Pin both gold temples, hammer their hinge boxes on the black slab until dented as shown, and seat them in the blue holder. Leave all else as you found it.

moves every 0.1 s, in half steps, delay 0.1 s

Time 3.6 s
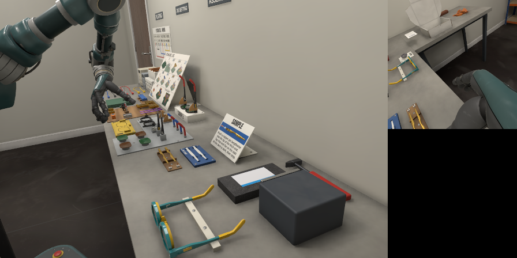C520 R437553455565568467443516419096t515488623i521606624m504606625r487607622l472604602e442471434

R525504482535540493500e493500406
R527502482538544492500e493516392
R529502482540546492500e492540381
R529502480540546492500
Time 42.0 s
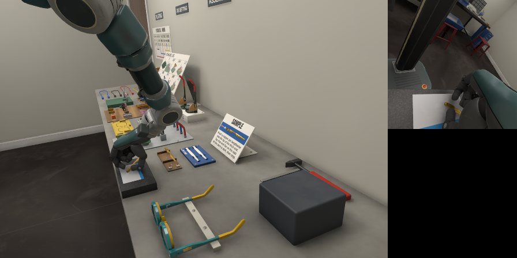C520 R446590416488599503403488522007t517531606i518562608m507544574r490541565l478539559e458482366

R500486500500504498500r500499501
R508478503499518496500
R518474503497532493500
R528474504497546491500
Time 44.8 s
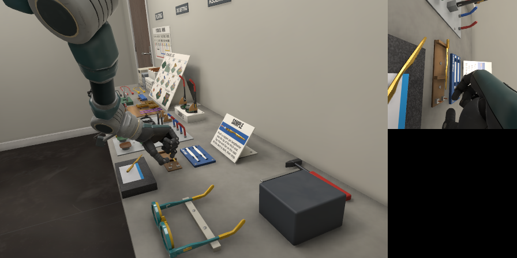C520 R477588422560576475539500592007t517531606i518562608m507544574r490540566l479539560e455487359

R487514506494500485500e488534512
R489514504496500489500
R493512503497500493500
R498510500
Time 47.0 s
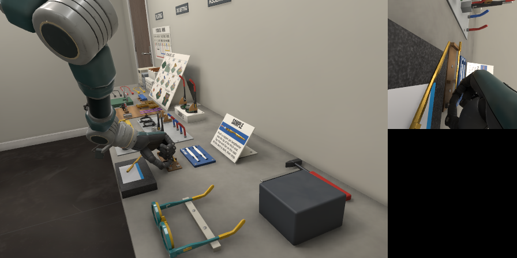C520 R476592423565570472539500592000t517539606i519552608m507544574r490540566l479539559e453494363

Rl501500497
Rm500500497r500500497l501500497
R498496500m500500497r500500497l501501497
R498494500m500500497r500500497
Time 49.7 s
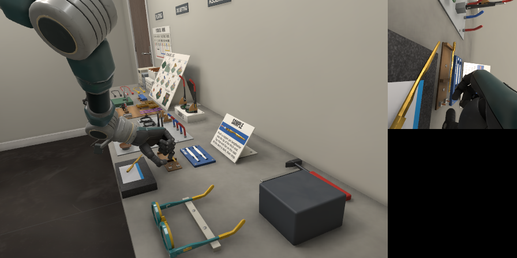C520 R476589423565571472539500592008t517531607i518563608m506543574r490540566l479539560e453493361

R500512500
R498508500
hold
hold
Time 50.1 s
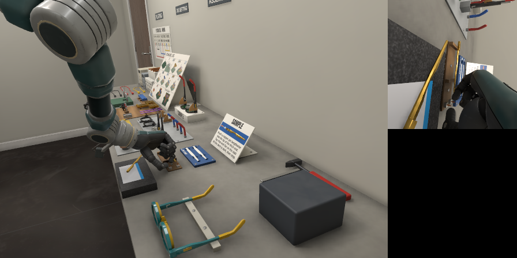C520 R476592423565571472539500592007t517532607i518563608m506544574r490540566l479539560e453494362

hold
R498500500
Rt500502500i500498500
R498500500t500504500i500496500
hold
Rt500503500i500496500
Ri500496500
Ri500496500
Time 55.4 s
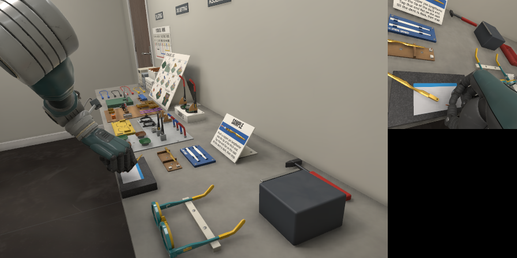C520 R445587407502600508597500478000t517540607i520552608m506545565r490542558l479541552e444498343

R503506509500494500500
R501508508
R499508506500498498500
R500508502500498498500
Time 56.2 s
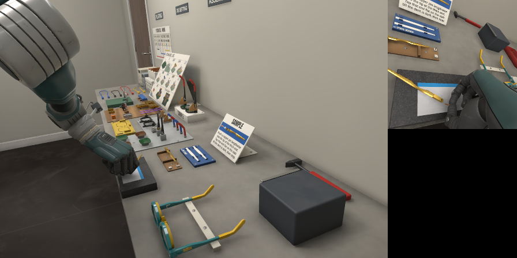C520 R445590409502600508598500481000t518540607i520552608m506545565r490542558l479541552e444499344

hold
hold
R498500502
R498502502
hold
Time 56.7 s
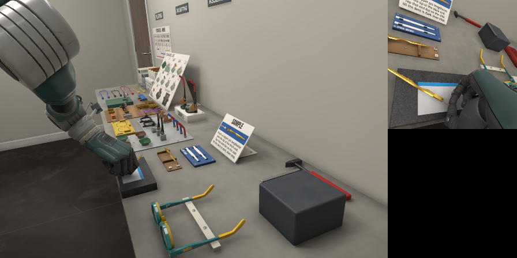C520 R445590409502600508598500481000t518540607i520551608m506545565r490542558l479541552e443499344

R498500500
hold
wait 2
R498500500
R498502500
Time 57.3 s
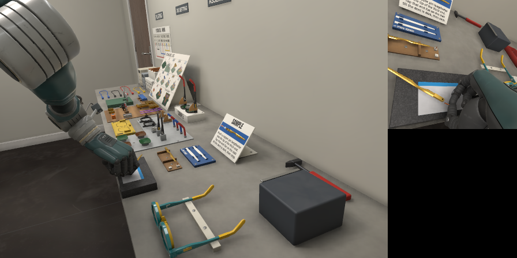C520 R445590409502600508598500481000t518540607i520551608m506545565r490542558l479541552e443499344

hold
hold
Rt501503498r500501500
Rt501502499i500498499m500500501r500500501l500500501
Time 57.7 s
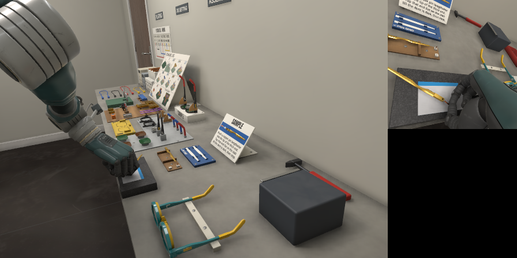C520 R445591409502600508598500481000t518540606i520550607m506545565r490542558l479541552e443499344

Rm500499502
R498500502t500502499r500500502l500500502
Rm500500502
Rr500500501
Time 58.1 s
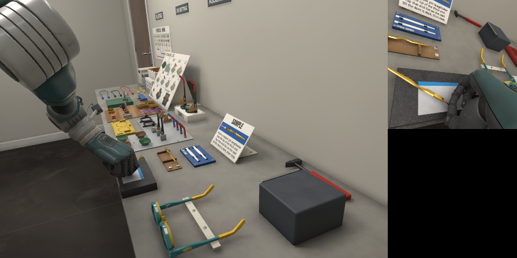C520 R445591409502600508598500481000t518540606i520550607m506544567r490542559l478541554e443499344

R498500500m500500501l501499501
hold
Rl501500500
Rt500503498
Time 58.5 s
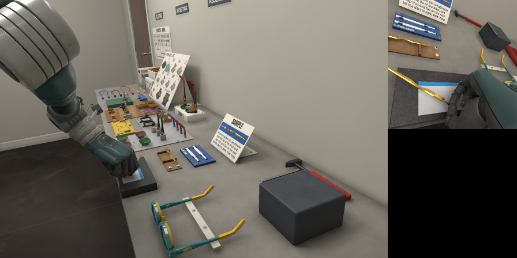C520 R445591409502600508598500481000t517540606i520550607m506544568r490542560l479540555e443500344

R496500499m500500499l500500499
R496502499r500500499l500500499
Ri500497498m500500499
Rm500500499
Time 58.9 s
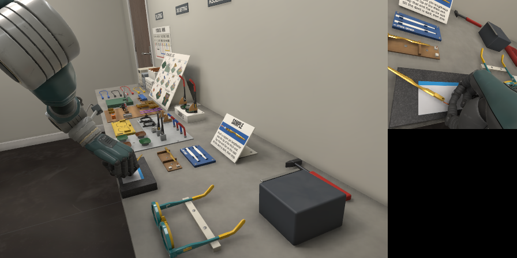C520 R445591409502600508598499481000t517540606i520550607m506544567r490542559l479540554e443500344

Rt501504498m500500498r499501499l500501499
Rr499501498
hold
R496498497t501503499i501498499r500500499
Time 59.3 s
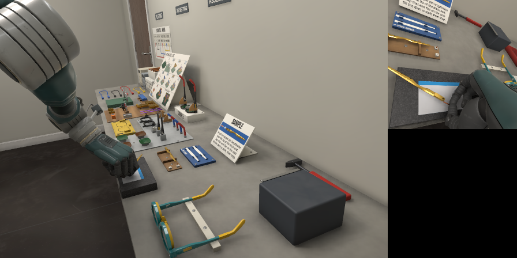C520 R445591409502600508598500481000t517540606i519550607m507544565r490542558l478541553e443500344

R497496493i500498499m500500501r500500501l501499501
R499496494500502500500t500502499m500500502r500499502
R501496496i500498499m500500503r500499502l501499502
R502498500500502500500r500499502
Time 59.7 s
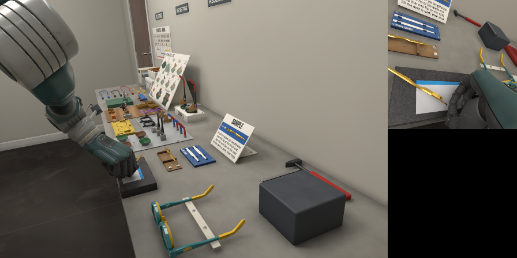C520 R445591408502600508598500480000t517540606i519551608m507544566r490542559l479540554e443499343

Rt501502499m500500502r500500502l500500502
R499500504i500498499m500500502
Rr500500501
R498498502
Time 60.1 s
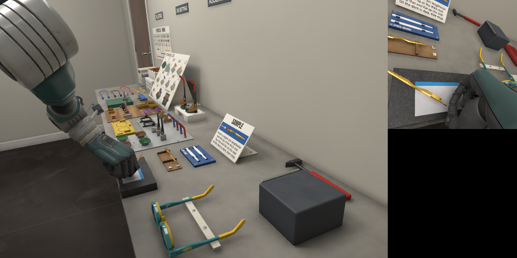C520 R446591408502600508598500480000t517540606i519551608m507544569r490541561l478540556e443499343

Rm500500501r500499501
R496496499t500501499i500499499
R488488498500504500500t501499500i500501500m500500502r500500502l501500501
R483478495500506500500t500496500i499506500r500500502l501499503
R485482496t501493501i499509500m499500502r500500502e505492497
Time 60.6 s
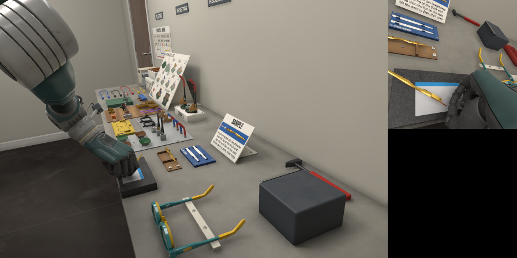C520 R445589408502600508598500478000t517539606i519552608m507543571r490541563l479540557e443499343

Rt500494500i499508500m499500502r500500502l500500502
Rm500500502r500500502l500500501
Rm500500502
hold
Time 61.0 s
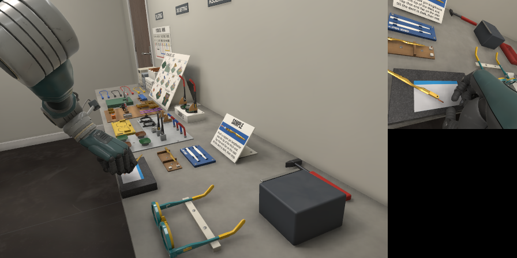C520 R444588407502600508597500477005t517532606i518561608m506543574r490540566l479539559e444498343

hold
R501502506
R504506511
R506510515
R505512517
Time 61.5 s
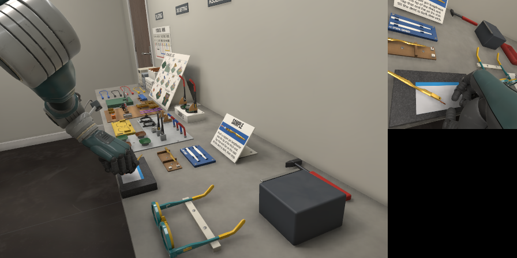C520 R445589409502600508597500477005t517532606i518561608m506543574r490540566l479539559e444499345

R502510512
R499508506
R498506502
R498504500
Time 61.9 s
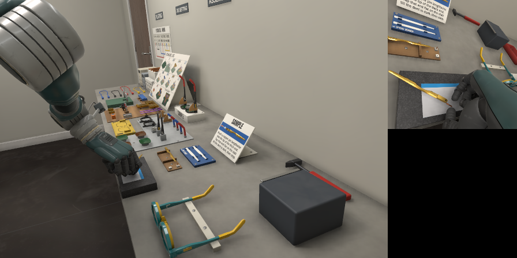C520 R445591410502600508597500477005t517532606i518561608m506543574r490540566l479539559e444501346

hold
hold
Rt500505500i500495500
hold
hold
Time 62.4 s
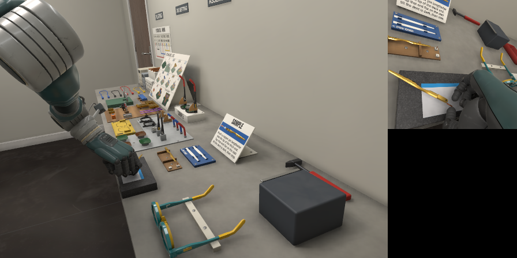C520 R446591410502600508597500477000t517536606i518558608m506543574r490540566l479539559e444501346

Ri501495500
Rt500501500
Rt500501500i501495500
Rt500502500
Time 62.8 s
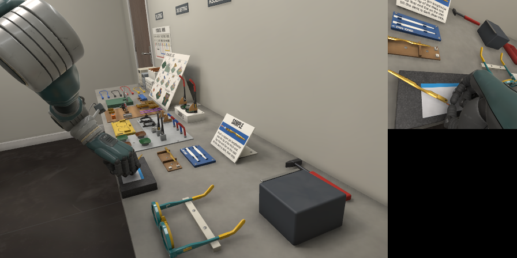C520 R445591410502600508597500477000t518538606i519553608m506543574r490540566l479539559e444501346

R498500502t500503500
Rt500504500
Rt500504500
Rt500501499i500498499
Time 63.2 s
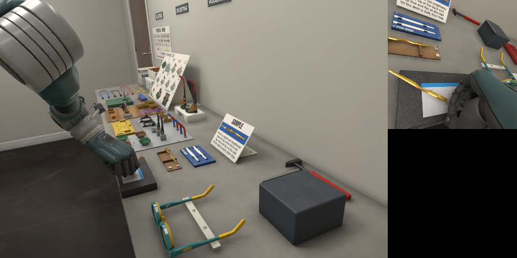C520 R445591410502600508597500477000t517540607i519553608m506543574r490540566l479539559e444501346

Rt500503498i500496498m500500497r500500497l500500498
hold
Rt501503498m500500497r500500497l501500497
Rm500500497r500500497
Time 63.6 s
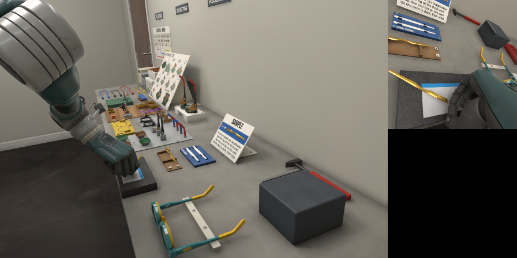C520 R445591411502600508597500477000t517540606i519552608m506544571r490540563l479539557e444501346

Rm500500497r500500497l501501498
Rm500500497r500500497l500500498
R498498500
R498492500m500500497r500501498l500500498
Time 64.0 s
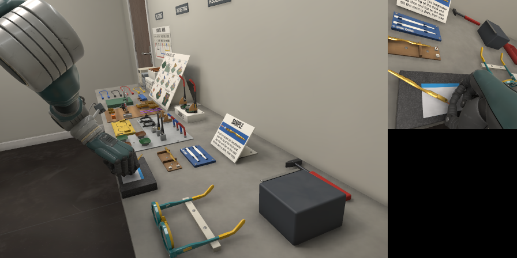C520 R445591410502600508597500477000t518540606i519552608m506544568r490540560l479539555e444501346

R497486493500498498500
R499482484500494498500
R497484479500494500500m500501499r500501498l500501499
hold
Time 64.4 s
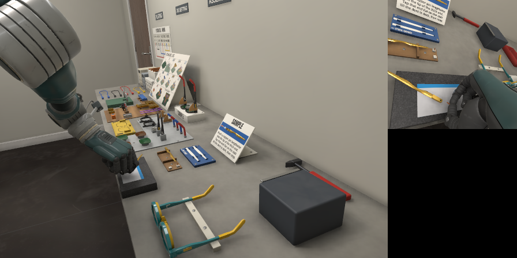C520 R445588408502600508598500480000t518540606i519552608m506544565r490541558l479540553e444498343

R498498498500498500500
hold
hold
R497502504
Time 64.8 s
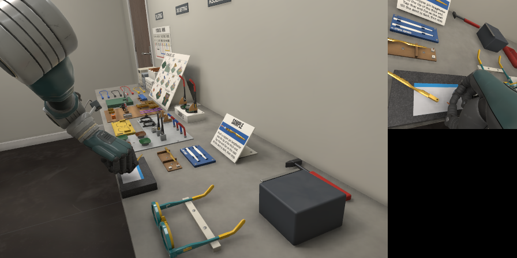C520 R445588408502600508598500481000t518540606i519552608m506545565r490542557l478541552e444497342

R499506508
R501508508
R501510506
R499508504
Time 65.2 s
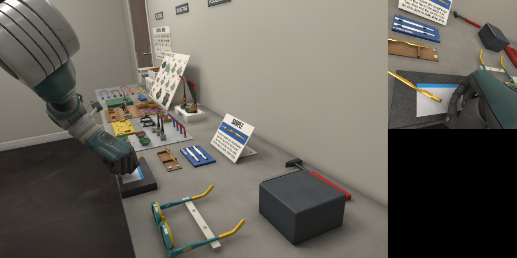C520 R446590409502600508598500481000t518540606i519552608m506545565r490542557l478541552e444499344

R498506502
R498504500
R496504499
R496504501
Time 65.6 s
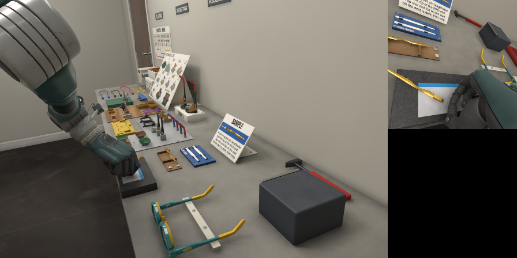C520 R446591409502600508598500481000t518540606i519552608m506545565r490542557l478541552e443499344

R498504502
hold
hold
R498498500t499500500i500499500m500500501r500500501
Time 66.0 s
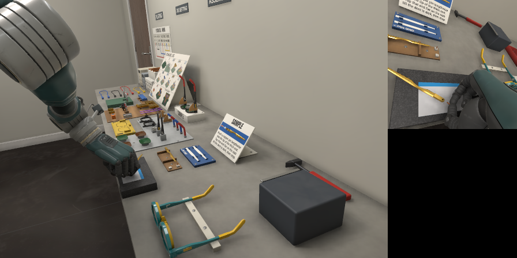C520 R446591409502600509598500481000t518540606i519552607m506545565r490542557l478541552e443500344

R498496502m500499503r500500503l501500502
R497496504500502500500m500499504r500499504l501499503
R495496505500504500500t500501500m500499504l500499503
Rm500500503r500499502
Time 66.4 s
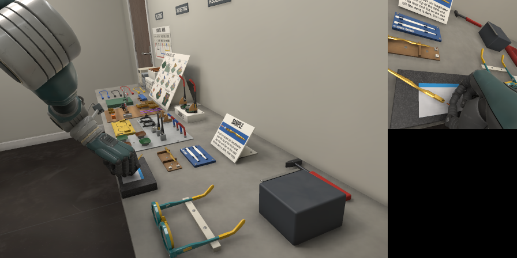C520 R446591410502600509598500480000t517540606i519552608m506543569r490541561l479540555e443500344

R497498504l500500501
Rr500500501
Rl501500501
R498500500m500500501
hold
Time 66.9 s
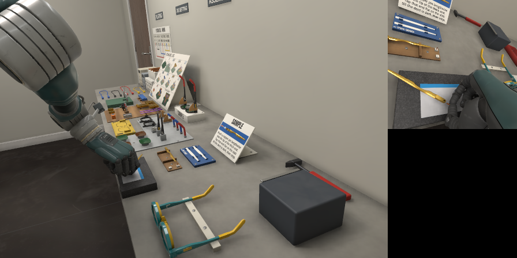C520 R446591410502600508598500479000t517540606i519551608m507543571r490541563l479540557e443500345

Ri500498499
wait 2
R498498502
R500498502
R499498504
R499500504
hold
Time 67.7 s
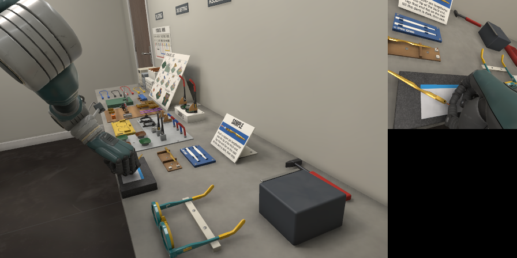C520 R446591410502600508598500479000t517540606i519551608m507543571r490541563l479540557e444500345

R500500502
R497500504
R497500504e505496505
R497500504
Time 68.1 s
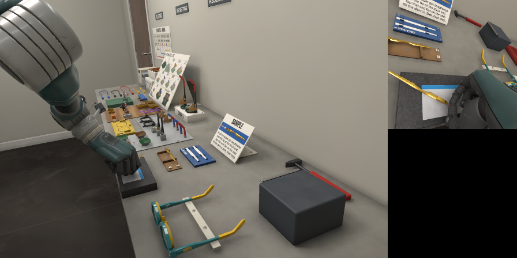C520 R446591411502600508598500479000t517540606i519551608m507543571r490541563l479540557e444500346

hold
hold
hold
hold
R498500502
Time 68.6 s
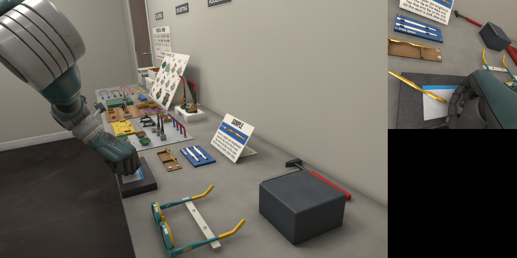C520 R446591411502600508598500479000t517540606i519551608m507543571r490541563l479540557e444500346

hold
R497498504
hold
hold
